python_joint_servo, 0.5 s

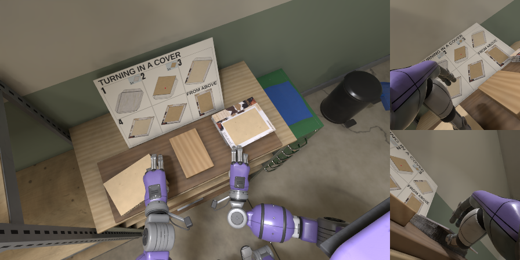R joints 29 11 -58 85 91 87 -83, 477 -93 52, 79 -47 -41, 37 -18 91, 23, tips 15 28 124, 23 66 125, 6 66 125, -10 40 66. L joints 19 38 -16 123 11 -43 28, 503 182 114, 52 -12 -85, -82 20 -53, 92, tips 15 7 125, 23 -100 126, 7 -100 125, -10 -40 66. Torso joints 489. Base. Camera 287 151 900, 36 -16 -92, -41 -91 0
right.servo_j([0.502, 0.185, -1.020, 1.477, 1.590, 1.522, -1.441])
right.gripper.move(0.023)
right.move_thumb(0.015, 0.028, 0.124)
right.move_index(0.023, 0.066, 0.125)
right.move_middle(0.006, 0.066, 0.125)
right.move_ring(-0.010, 0.040, 0.066)
left.servo_j([0.333, 0.671, -0.283, 2.148, 0.198, -0.743, 0.494])
left.gripper.move(0.092)
left.move_thumb(0.015, 0.007, 0.125)
left.move_index(0.023, -0.100, 0.126)
left.move_middle(0.007, -0.100, 0.125)
left.move_ring(-0.010, -0.040, 0.066)
torso.move(0.489)
base.move(0.000, 0.000, 0.000)

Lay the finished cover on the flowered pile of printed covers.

right.servo_j([0.452, 0.631, -0.972, 1.875, 1.875, 1.203, -1.392])
right.gripper.move(0.031)
right.move_thumb(0.015, 0.025, 0.124)
right.move_index(0.023, 0.069, 0.125)
right.move_middle(0.006, 0.069, 0.125)
left.servo_j([0.333, 0.671, -0.284, 2.148, 0.198, -0.743, 0.494])
left.move_thumb(0.015, 0.006, 0.125)
left.move_index(0.024, -0.100, 0.126)
left.move_middle(0.007, -0.099, 0.125)
